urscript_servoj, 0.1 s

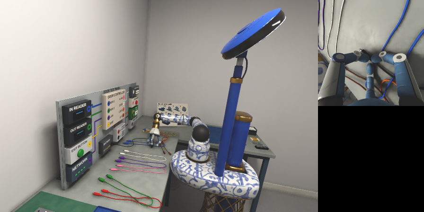R joints 90 97 90 101 116 -86 -80, 416 -179 7, -1 54 -84, -1 -84 -54, 12, tips 0 -14 132, 8 4 133, -17 7 133. Torso joints 573. Base. Camera 137 1055 663, 19 -95 -24, -97 -22 8
servoj([1.5790, 1.6861, 1.5773, 1.7573, 2.0205, -1.5082, -1.3994])
rq_move(234)
set_thumb([0.000, -0.014, 0.132])
set_index([0.008, 0.004, 0.133])
set_middle([-0.017, 0.007, 0.133])
set_torso([0.573])
set_base([0.000, 0.000, 0.0000])

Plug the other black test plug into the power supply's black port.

servoj([1.5785, 1.6897, 1.5753, 1.7565, 2.0179, -1.5052, -1.4026])
rq_move(238)
set_thumb([0.000, -0.015, 0.132])
set_index([0.003, 0.002, 0.133])
set_middle([-0.016, 0.009, 0.133])
set_base([0.000, 0.000, -0.0001])
